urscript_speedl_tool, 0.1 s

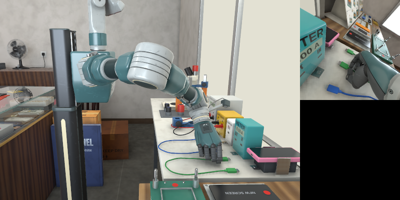R 225 363 658, 20 98 0, 2 -1 -100, 0, tips 18 40 104, 19 56 106, 7 44 70, -10 40 62, -21 39 55. Base. Camera 358, 0 22 97, 100 -1 0

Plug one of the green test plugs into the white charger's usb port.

speedl(in_tool([0.002, -0.006, -0.028, 0.00, 0.00, 0.00]), a=5)
rq_move(255)
set_thumb([0.004, 0.014, -0.006])
set_index([0.005, -0.016, -0.007])
set_middle([0.000, 0.001, -0.018])
set_ring([0.001, 0.004, -0.013])
set_little([0.000, 0.000, 0.000])
set_base([0.000, 0.000, 0.00])
